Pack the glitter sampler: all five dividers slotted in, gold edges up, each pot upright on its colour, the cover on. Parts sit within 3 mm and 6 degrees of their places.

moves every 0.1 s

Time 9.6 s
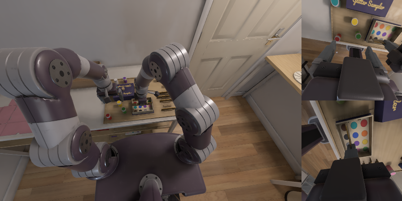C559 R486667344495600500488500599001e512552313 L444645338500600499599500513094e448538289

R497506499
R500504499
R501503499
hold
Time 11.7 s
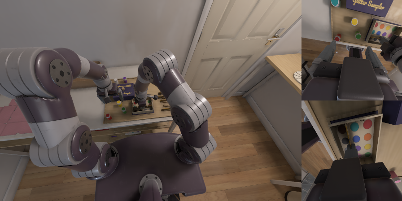C559 R486680345500600499488501599001e507561318 L444645338500600499599500513094e447538289

R500507499
R501503499501500500500
hold
hold
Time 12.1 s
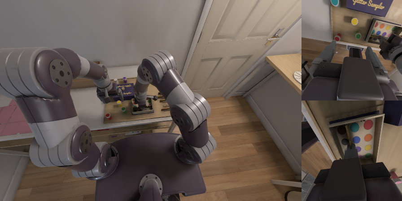C559 R486681345500600500488500599001e506562319 L444645339500600499599500513094e447538290

hold
R501500500
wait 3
R501499499
hold
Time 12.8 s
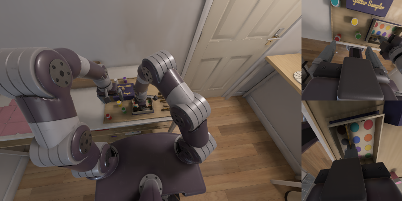C559 R486681345500600500488500599001e506562319 L444645338500600499599500513094e447538290

hold
hold
R500499499500500500518
hold
hold
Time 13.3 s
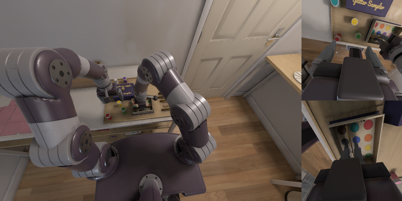C559 R486681345500600499488500599018e506562319 L444645338500600499599500513094e447538289

hold
R501497499
R501488499
R504480501
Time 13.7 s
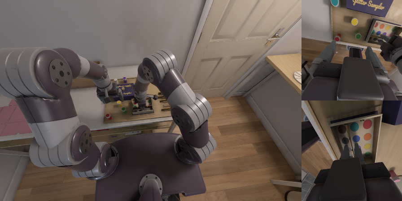C559 R486677345500600500488500599019e507560318 L444645338500600499599500513094e447538289

R516477508
R530478516
R541484522
R548490525
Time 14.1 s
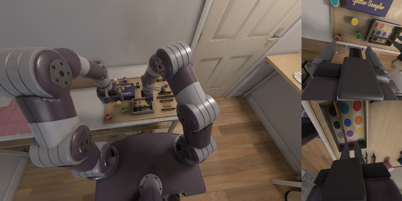C559 R497670351499600500488500599019e516554318 L444645338500600499599500513094e447538290

R551494527
R550497527
R550500527501501499500
R548502526
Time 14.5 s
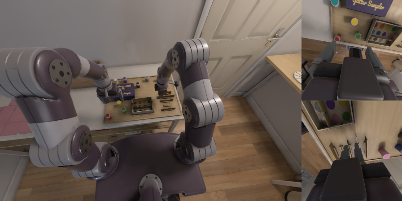C559 R520669364499600499488501599019e529555324 L444645338500600499599500513094e447538289

R538506520
R526509514
R513512506
R504512501
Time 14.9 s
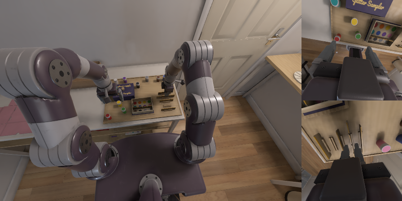C559 R529672369499600499488501599019e535559329 L444645338500600499599500513094e447538289

hold
R500501499
hold
hold
R499510499
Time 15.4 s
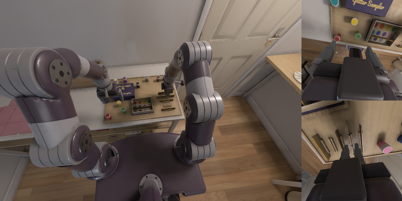C559 R530674369500600500488500599019e535560329 L444645338500600499599500513094e447538289

R498520499501499499500
R499519499
R500512499500500500500
R500505499
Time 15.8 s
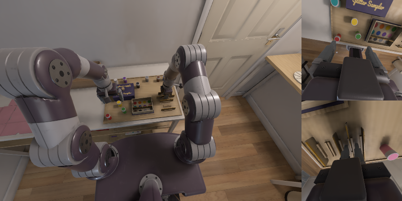C559 R529682368500600500487500599019e534565333 L444645338500600499599500513094e447538289

hold
R500499499
R500499499500500500481
hold
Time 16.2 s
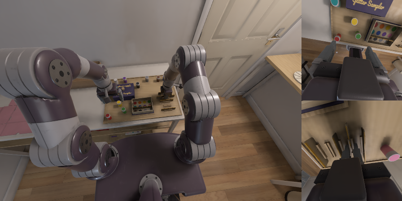C559 R529682368500600500488500599014e534565333 L444645338500600499599500513094e447538289

hold
hold
R500497499
R500488499
R497477498
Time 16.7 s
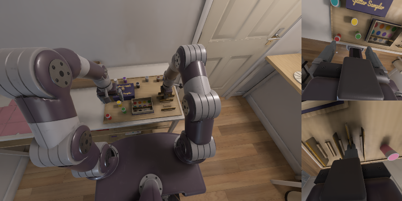C559 R529681368500600500487500599001e534564332 L444645338500600499599500513094e447538289

R483469493500500501500
R467467487
R455474483500500502500
R448483482499500503500
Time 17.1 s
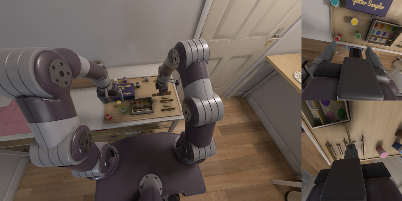C559 R517668364499600501488499599001e528555324 L444645338500600499599500513094e447538289

R447491481499500503500
R446495480499500503500
R448499481
R452502482499500503500
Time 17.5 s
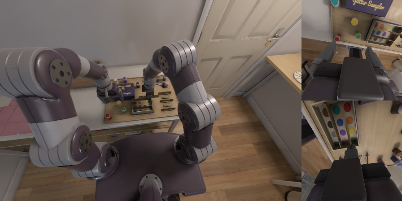C559 R495666357496600500488500599001e518554319 L444645338500600499599500513094e447538289

R465505487
R479506492
R491506496
R498506498
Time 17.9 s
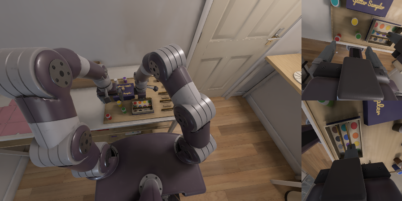C559 R485668353495600499488500599001e512556318 L444645338500600499599500513094e448538289

R500504499500500501500
R501503499
hold
hold
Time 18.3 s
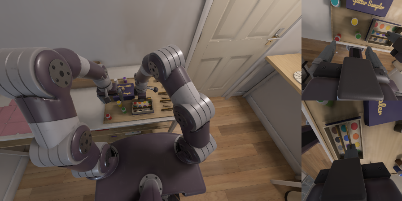C559 R484670353494600499488500599001e512557318 L444645338500600499599500513094e447538289

R500500499
hold
hold
hold
R501501500
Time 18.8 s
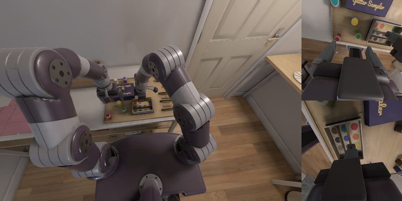C559 R484670353494600499488500599001e511557319 L444645338500600499599500513094e447538289

R501504500
R501506500
R501506499
R503504499
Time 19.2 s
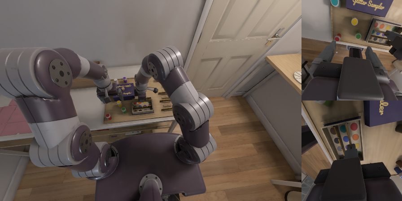C559 R485672354494600499488500599001e511559320 L444645338500600499599500513094e447538289

R505502499
R503505499501500499500
R501509499501500497500
R500515499501500496500
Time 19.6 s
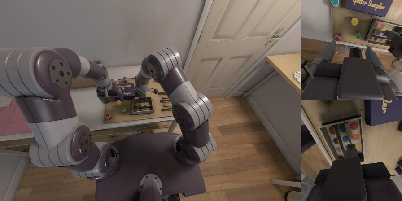C559 R485675354496600500488500599001e510561321 L444645338500600499599500513094e447538290

R500517499500500496500
R499513499500500497500
R500507499
hold
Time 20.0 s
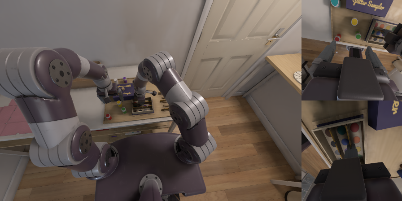C559 R485681353500600500488500599001e507565322 L444645338500600499599500513094e447538289

hold
hold
R500500500500500501518
hold
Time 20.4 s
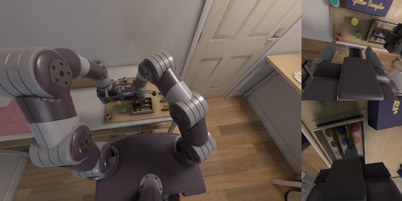C559 R485681354500600500488500599016e507565322 L444645338500600499599500513094e447538289

hold
hold
R501497499
R501488499
